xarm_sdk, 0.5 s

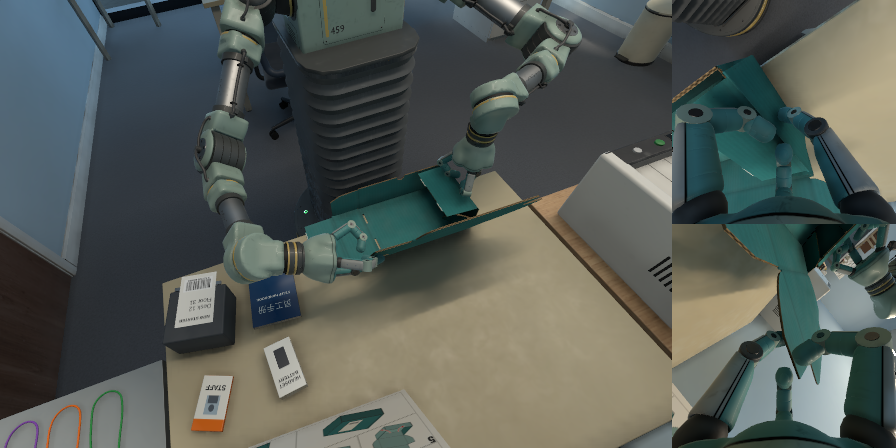R 616 -170 138, 19 93 -31, -21 35 91, 9, tips 0 -1 147, 16 9 108, -16 10 109. L 471 129 57, 0 -6 -100, 3 100 -6, 9, tips 0 0 147, 15 -10 108, -17 -10 109. Base. Camera 906 -321 704, -57 15 -81, 35 93 -7
right.set_servo_cartesian([616.5, -170.4, 138.0, 108.9, 15.1, 173.7])
right.set_gripper_position(56)
right.move_thumb(0.0, -0.6, 147.1)
right.move_index(16.2, 9.3, 108.3)
right.move_middle(-16.1, 9.6, 108.7)
left.set_servo_cartesian([470.7, 129.1, 57.3, -176.8, 0.3, 178.1])
left.set_gripper_position(54)
left.move_thumb(0.0, 0.1, 147.0)
left.move_index(15.5, -9.5, 108.5)
left.move_middle(-16.6, -9.7, 108.8)
base.move(0.0, 0.0, 0.0)

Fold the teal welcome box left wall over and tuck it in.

right.set_servo_cartesian([566.5, -165.3, 153.2, 105.2, 22.8, 182.9])
right.move_thumb(0.0, 0.3, 146.7)
right.move_index(16.5, 9.6, 108.7)
right.move_middle(-16.0, 9.1, 108.7)
left.set_servo_cartesian([469.4, 132.0, 43.4, -177.9, 0.2, 178.2])
left.set_gripper_position(33)
left.move_thumb(0.0, 0.0, 147.1)
left.move_index(13.0, -8.1, 109.8)
left.move_middle(-14.7, -9.7, 108.9)
base.move(-0.1, -0.1, 0.0)
